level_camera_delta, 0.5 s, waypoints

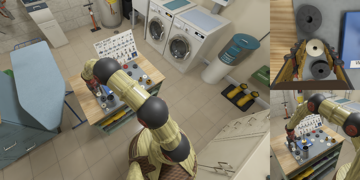R -333 896 473, 0 100 0, 82 0 58, 43. Camera 1732, 0 87 49, 100 -1 0

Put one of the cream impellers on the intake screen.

R537367529501519500492
